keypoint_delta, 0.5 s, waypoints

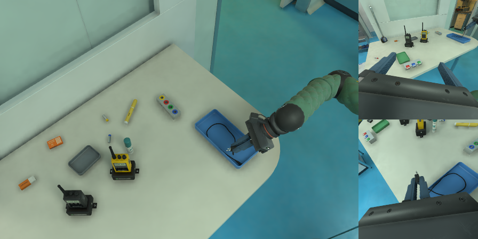R 186 1029 518, -71 69 -15, -21 0 98, 9. L -119 955 -101, -26 24 93, 94 27 19, 110. Camera 1186, -1 85 52, 100 1 0

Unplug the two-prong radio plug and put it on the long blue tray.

R529566525497500517503500501 L501500500499499500499499500
